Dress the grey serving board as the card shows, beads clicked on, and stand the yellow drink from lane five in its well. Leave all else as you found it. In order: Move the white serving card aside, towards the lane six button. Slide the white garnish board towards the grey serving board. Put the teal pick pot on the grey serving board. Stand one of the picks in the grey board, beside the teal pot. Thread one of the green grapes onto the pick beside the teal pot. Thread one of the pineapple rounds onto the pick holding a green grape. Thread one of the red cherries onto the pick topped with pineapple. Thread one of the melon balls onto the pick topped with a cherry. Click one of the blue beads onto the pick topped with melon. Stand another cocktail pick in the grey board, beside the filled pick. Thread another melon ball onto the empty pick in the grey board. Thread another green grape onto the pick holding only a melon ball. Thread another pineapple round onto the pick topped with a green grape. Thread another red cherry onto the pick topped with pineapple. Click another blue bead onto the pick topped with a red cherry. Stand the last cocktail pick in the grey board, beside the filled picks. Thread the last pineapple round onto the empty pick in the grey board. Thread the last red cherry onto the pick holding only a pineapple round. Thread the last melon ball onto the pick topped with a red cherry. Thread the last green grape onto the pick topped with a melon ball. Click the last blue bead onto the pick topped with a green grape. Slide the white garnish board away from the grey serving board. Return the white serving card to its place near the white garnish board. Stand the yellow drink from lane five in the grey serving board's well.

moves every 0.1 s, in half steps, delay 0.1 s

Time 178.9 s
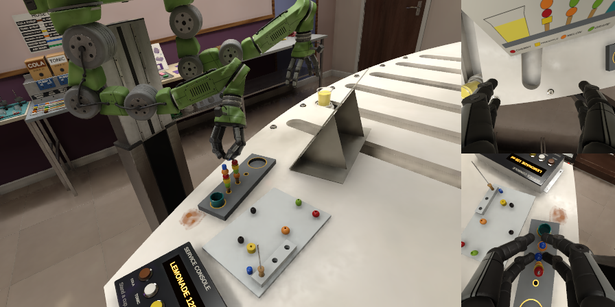C531 R482605420478584451409500541009t519488647i518513646m482514647r482487647e419563448 L564586524500600500422500438126t518574647i518426647m482426647r482574647e492551526

R494500500
hold
hold
R497498500m500494498
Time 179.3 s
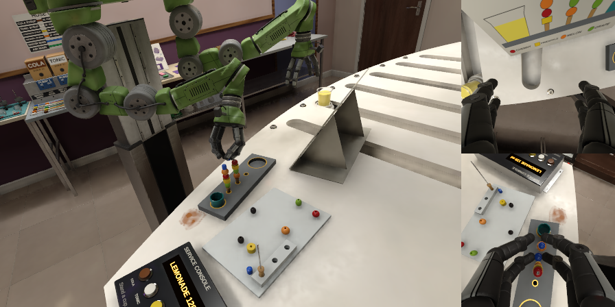C531 R482605421478584451409500541009t519488647i518513646m482513646r482487647e419563448 L564586524500600500422500438126t518574647i518426647m482426647r482574647e492551526

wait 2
R503500514m500493498r500506497
R511502529
R514504535
R513504531r500507498
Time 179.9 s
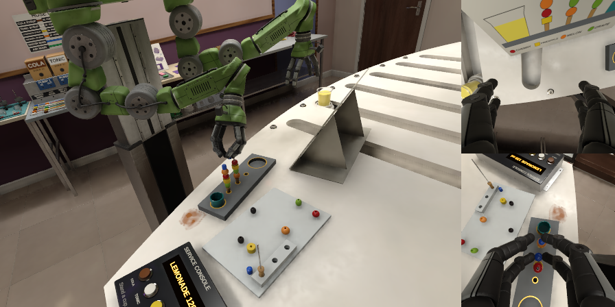C531 R483605424478584451409500541009t519488647i518513646m482513647r482487646e421563449 L564586524500600500422500438126t518574647i518426647m482426647r482574647e492551526

R506506520
R500510508
R497514500
R496514499
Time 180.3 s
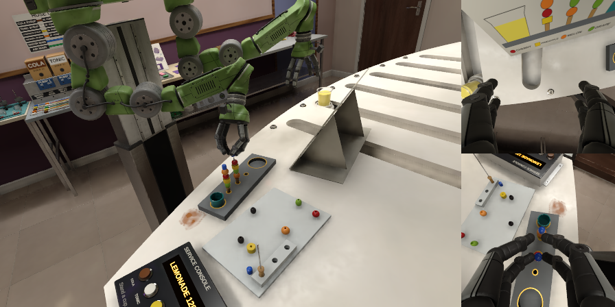C531 R485607428477584451409500541009t519488647i518513646m482513647r482487647e423564450 L564586524500600500422500438126t518574647i518426647m482426647r482574647e492551526

R496514499
R497510500
R497506500
hold
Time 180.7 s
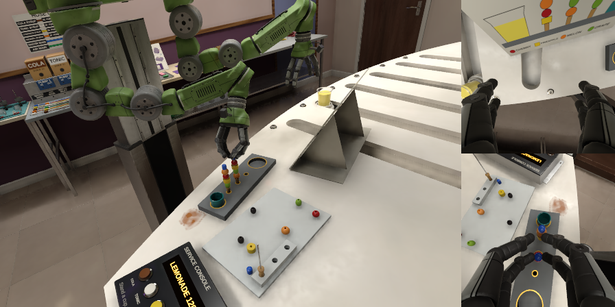C531 R485610428477584451409500541009t519488647i518513646m482513647r482487647e423566450 L564586524500600500422500438126t518574647i518426647m482426647r482574647e492551526

Rm500492497
hold
Rt500497500i500503500m500495498r500505497
Rt500493500i500506500m500500498r500500498
R497498500t500494500m500501498r500499498
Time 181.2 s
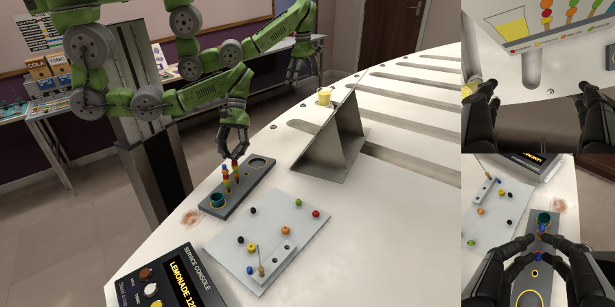C531 R485610428478584451409500541012t519486647i518514646m482513647r482487646e423566450 L564586524500600500422500438126t518574647i518426647m482426647r482574647e492551526

R497496500m500502498r500499498
R497494500m500502499r500498499
R499486501501500499500m500502500r500498500
R500480503506500497500m500503502r500497502
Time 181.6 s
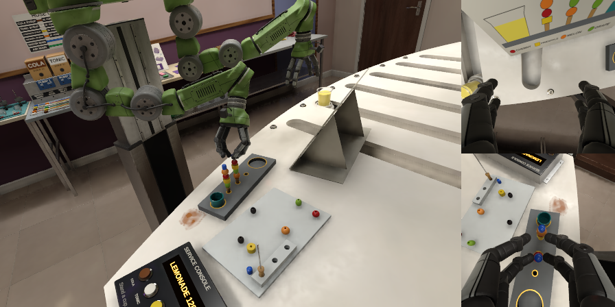C531 R485609428478584451409500541022t519481647i518519646m482516645r482485645e423565450 L564586524500600500422500438126t518574647i518426647m482426647r482574647e492551526

R499484504515500492500m500503502r500497502
R499490507525500488500
R500496508532500486500
R502498510535500486500
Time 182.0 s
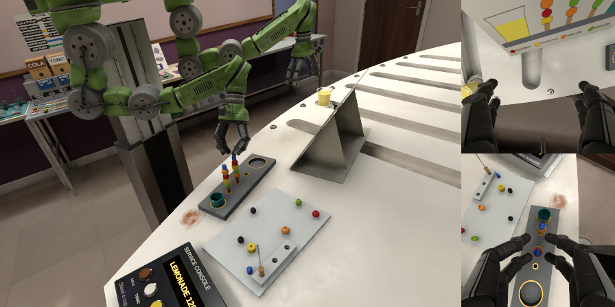C531 R486607430483591462409500541022t519481647i518519646m482518647r482482646e420565448 L564586524500600500422500438126t518574647i518426647m482426647r482574647e492551526

R502502513535500486500
R502500513533500484500
R503500511533500484500e487516488
R502498510529500486500e487508488
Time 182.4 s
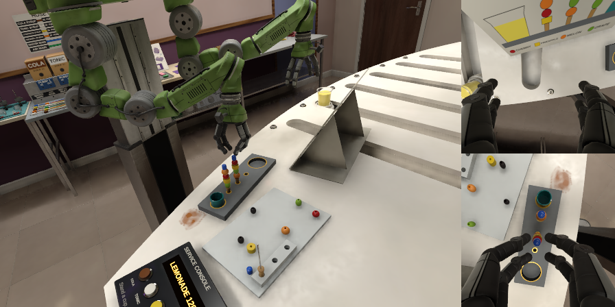C531 R487607433493599485409500541022t519481647i518519646m482519647r482482646e417569445 L564586524500600500422500438126t518574647i518426647m482426647r482574647e492551526

R499498507522500491500
R499498504515500492500
R499500501
hold
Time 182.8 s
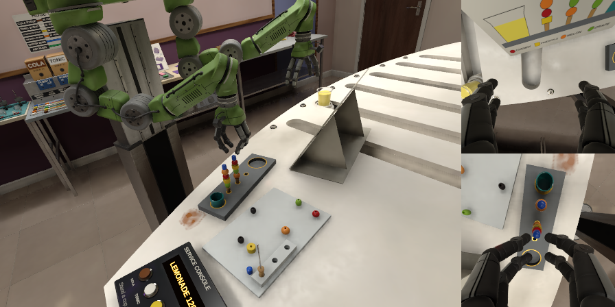C531 R488607435500600499409500541022t519481647i518519646m482519647r482482646e416570444 L564586524500600500422500438126t518574647i518426647m482426647r482574647e492551526

hold
hold
hold
R497502500t500505500i500495500m500495500r500505500
R499502501e500496500
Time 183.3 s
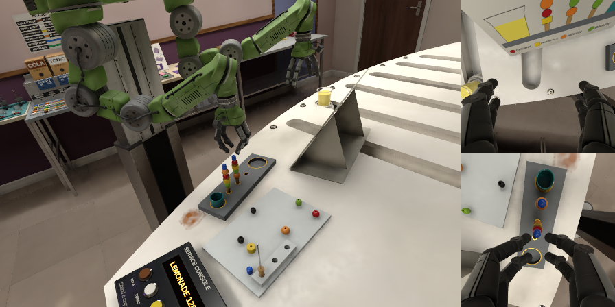C531 R488607435500600500409500541020t519482647i518518646m482518647r482482647e416571444 L564586524500600500422500438126t518574647i518426647m482426647r482574647e492551526

R499502501t500505500m500495500r500505500e500494500
R497502500t500505500i500495500m500495500r500505500e499496499
R497504500t500505500i500495500m500495500r500505500e499500499
R497502500t500505500i500495500m500495500r500505500e500500500
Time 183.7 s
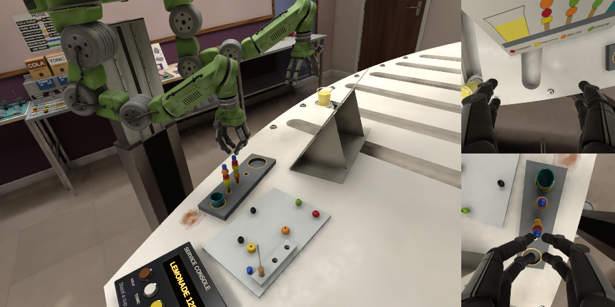C531 R488608435500600500409500541007t519489647i518512647m482512647r482488647e416570444 L564586524500600500422500438126t518574647i518426647m482426647r482574647e492551526

R497502500t500505500i500495500m500495500r500505500e501502499
Rt500505500i500495500m500495500r500505500e501504499
R497502500t500504500i500495500m500495500r500505500
R497504500t500507497i500491496m500490496r500509496
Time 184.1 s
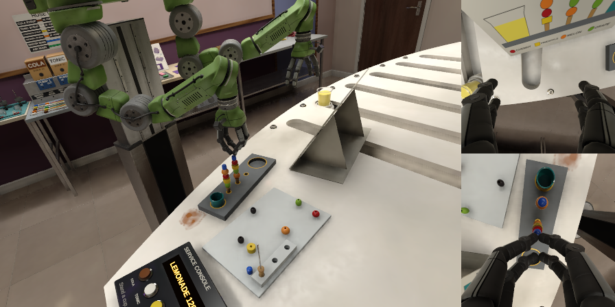C531 R488609435500600500409500541000t519494647i518508647m482507647r482493647e416571444 L564586524500600500422500438126t518574647i518426647m482426647r482574647e492551526

R497508500t500516491i500477487m500477487r500523487
R496510499t500511495i500485493m500485493r500515493
R496512499t500504499i500494498m500494498r500506498
R496518499t500506497i500491496m500491496r500509496e497502500 Le501502499
